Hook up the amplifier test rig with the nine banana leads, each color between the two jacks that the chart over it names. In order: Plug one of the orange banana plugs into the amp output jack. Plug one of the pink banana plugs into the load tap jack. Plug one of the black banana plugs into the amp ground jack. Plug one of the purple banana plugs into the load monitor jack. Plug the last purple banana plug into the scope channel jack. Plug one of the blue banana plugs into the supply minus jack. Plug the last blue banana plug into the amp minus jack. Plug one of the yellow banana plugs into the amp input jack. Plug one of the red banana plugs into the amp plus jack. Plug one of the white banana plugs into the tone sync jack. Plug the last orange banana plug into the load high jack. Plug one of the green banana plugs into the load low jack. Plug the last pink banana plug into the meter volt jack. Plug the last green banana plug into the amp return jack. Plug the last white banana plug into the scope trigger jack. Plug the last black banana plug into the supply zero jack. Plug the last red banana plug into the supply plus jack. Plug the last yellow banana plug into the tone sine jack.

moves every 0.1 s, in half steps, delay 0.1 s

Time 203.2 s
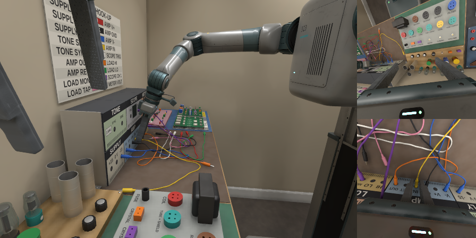C516 R460580444469595503491500400020e521475506 L466515310500594533484533407128e543443251

R527432501500506500500
R542402505500512500500
R556382509500518500500
R563372513500522500500
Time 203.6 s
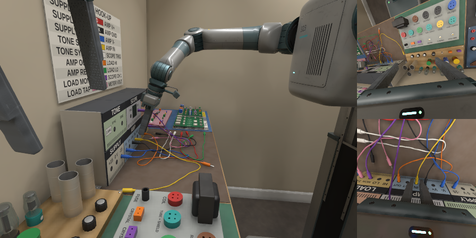C516 R464570444469595504488500401020e522470508 L465515310500594533484533407128e543443251

R571378522501532498500e526422528
R576394533499548498500e527430528
R578426547499564498500e522448518
R578462557500578500500
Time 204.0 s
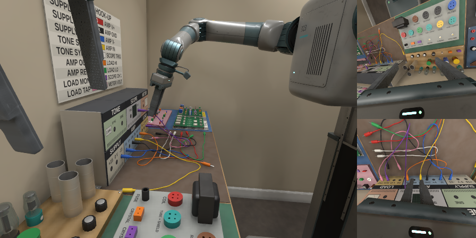C516 R475551447471595509469500405020e526457513 L466515310500594533484533407128e543442251

R575498566500584500500
R572528578501586498500
R571550588501588498500
R571566596501588498500
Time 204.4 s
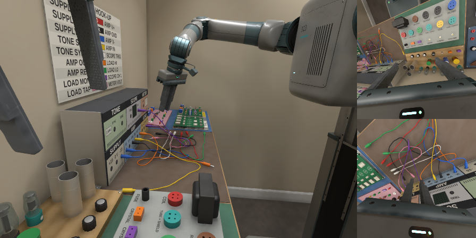C516 R487550457478595521430499429020e530455517 L466515310500594533484533407128e543443251

R572576601500588500500
R571582603500586500500e534554549
R568580600502582501500
R560572589502574501500
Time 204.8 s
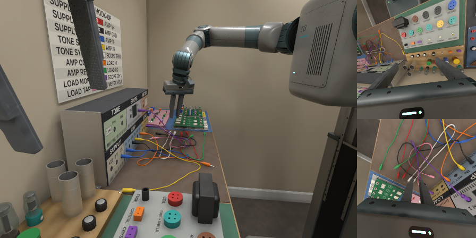C516 R498563473491595529404500470020e534463525 L466515310500594533484533407128e543443251

R549558572502560501500
R536540551500544500500
R524524532500526500500
R514512516500514500500
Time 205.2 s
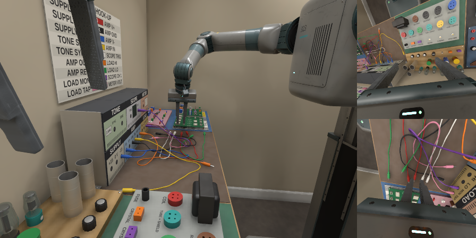C516 R506572484501595531400500503020e540470531 L466515310500594533484532407128e543443251

hold
hold
hold
R502518509
R502538515
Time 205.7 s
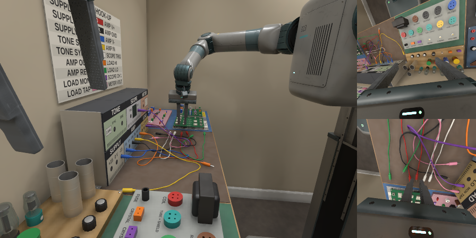C516 R507573486502595531400500507020e542471532 L466515310500594533484532407128e543443251

R502562521
R500570521
R502566517
R501554511
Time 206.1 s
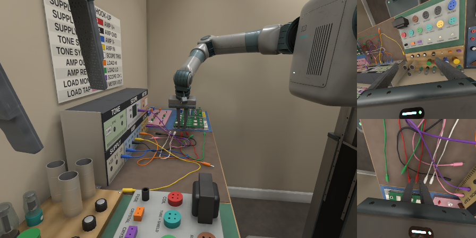C516 R507581488502595531400500507020e542476533 L466515310500594533484532407128e543443251

R502538507e494520492
R503526505e495512495
R501514504e495506495
R501508504e495504495
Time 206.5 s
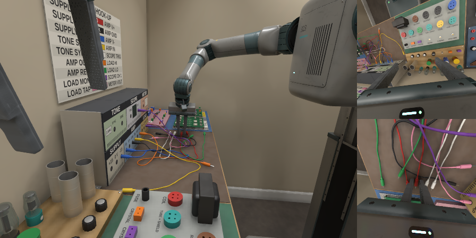C516 R507589490502595531400500507020e542480532 L466515310500594533484532407128e543443251

hold
hold
hold
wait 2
R502500501500500500480
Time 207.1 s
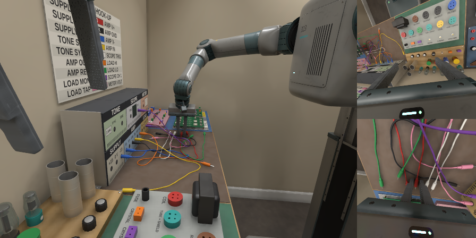C516 R507590490502595531400500507021e541480532 L466515310500594533484532407128e543443251

hold
hold
hold
R501488496
R499468487
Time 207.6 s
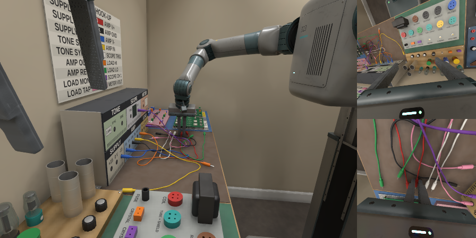C516 R507590490502595531400500507011e541480532 L466515310500594533484532407128e543443251

R494442469499490502500
R486420444500474500500
R477408419500458500500
R470404405500448500500
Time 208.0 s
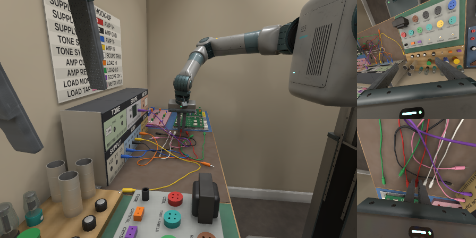C516 R506583486500595531400499502011e540477531 L466515310500594533484532407128e543443251

R466406397500442500500e448440440
R465408395500440500500
R465408393500438500500
R465408393500438500500
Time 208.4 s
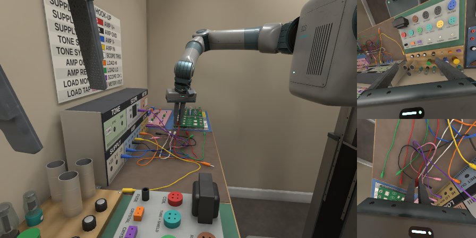C516 R500568470491595530404500472011e532467523 L465515310500594533484532407128e543442251

R461414392500434500500
R457428393500428500500
R446458394500424500500e466470437
R436498401500422500500e465494439
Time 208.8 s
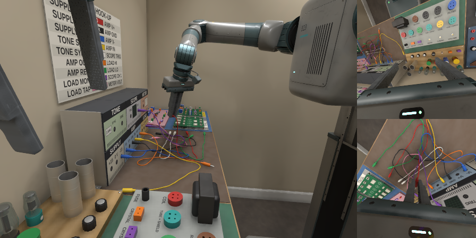C516 R493554453481595525421500439011e526458513 L466515310500594533484532407128e543442251

R427540411500424500500e465522440
R421572424500430500500
R421592435498436501500
R421600441498440501500
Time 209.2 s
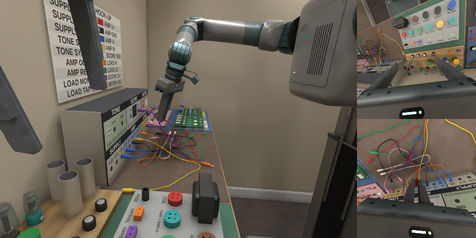C516 R482557437473595515453501412011e520459503 L466515310500594533484533407128e543442251

R428598447498448501500
R436588455499456502500
R451570466499468504500
R467550478499480502500
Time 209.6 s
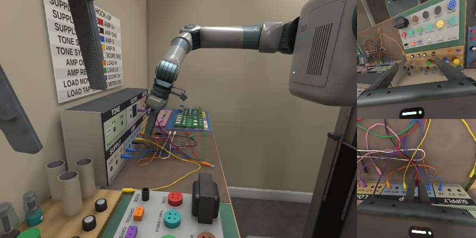C516 R469573428470595506482500402011e515470495 L465515310500594533484532407128e543442251

R482530489499490502500
R491516495
R498508499499498502500
hold
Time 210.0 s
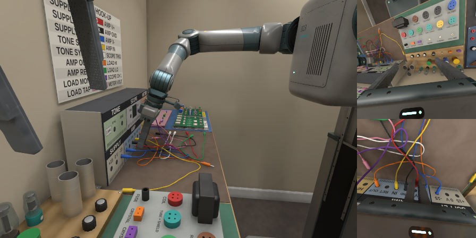C516 R465579425469595503491500400011e514475492 L466515310500594533484533407128e543442251

R501500502
hold
hold
hold
hold
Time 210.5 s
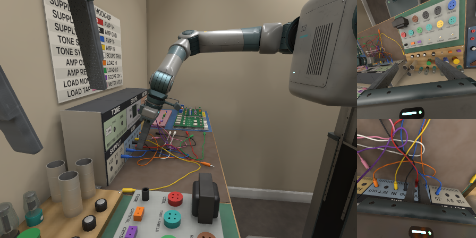C516 R464580425469595503491500400011e514475492 L466515310500594533484533407128e543442251

hold
R501498502
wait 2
R499498502
R495498503499500498500
R489498503
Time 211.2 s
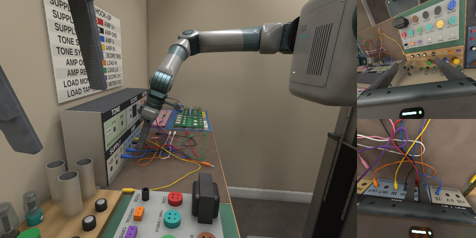C516 R464580425469595503491500400011e514475492 L466515310500594533484533407128e543442251

R482498503
R479498502
R476498504
R474498503
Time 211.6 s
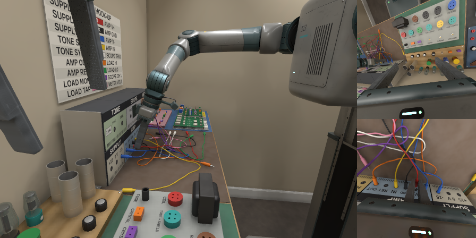C516 R462580425470595502491500400011e514475492 L466515310500594533484533407128e543442251

R469496506
R467496506
R467496506
R467498506
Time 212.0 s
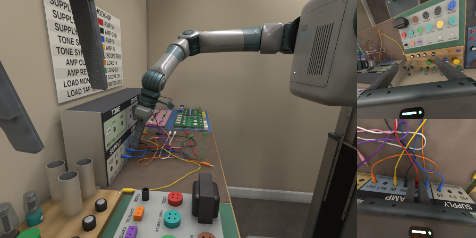C516 R459580425472596502491500400011e514476491 L466515310500594533484533407128e543442251

R471498507
R488498505e500494500
R503496503
R505496504
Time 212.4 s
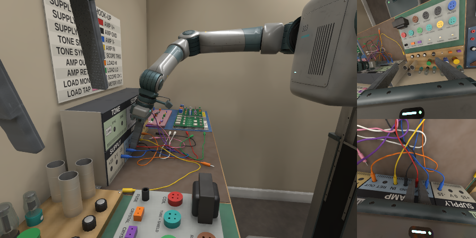C516 R458580425472596502491500400011e513476490 L466515310500594533484533407128e542443252

hold
hold
hold
hold
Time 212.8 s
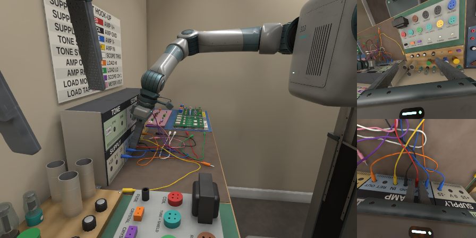C516 R458580425471596502491500400011e513475490 L465515310500594533484533407128e543443251

hold
R504496501501500502510
hold
hold
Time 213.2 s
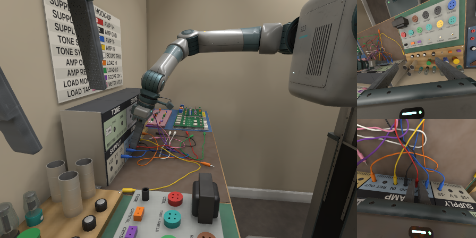C516 R458580426470595502491500400021e513475491 L465515310500594533484533407128e543443251

hold
R506486502
R513466504500502500500
R529438514500512500500
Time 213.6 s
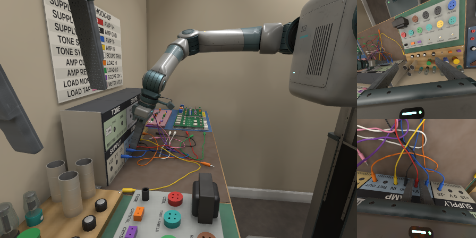C516 R458580425470595503491500400021e514475490 L466515310500594533484533407128e543443251

R547418532500530500500
R562406552500548500500
R573402568500562500500
R578404578500570500500
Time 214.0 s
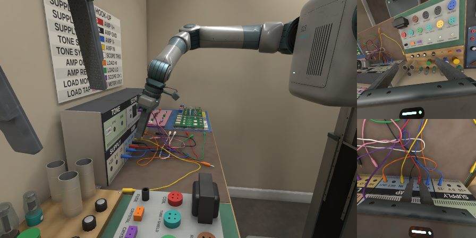C516 R464569429470595507479500402021e515467495 L466515310500594533484533407128e543443251

R580408584500576500500e530442550
R577422590500580500500e532448550
R572442592501582498500e530460543
R564472599501584498500
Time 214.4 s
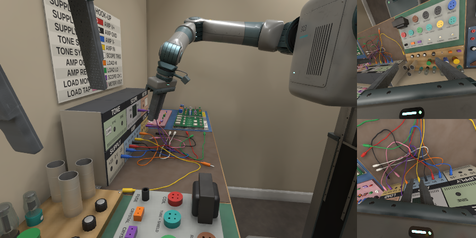C516 R477554442474595517442499418021e521457504 L466515310500594533484533407128e543442251

R558506607501584498500
R554538614501580498500
R549562617500576500500
R547574617500572500500
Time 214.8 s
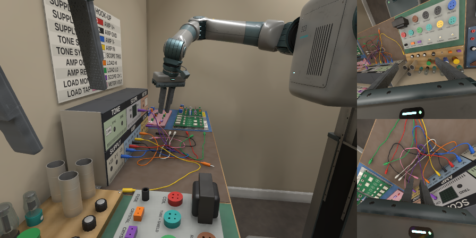C516 R486552458485595527412500453021e526456513 L466515310500594533484533407128e543443251

R545578616500570500500e537550556
R541574607500564500500
R538568596500556500500
R529554574500544500500
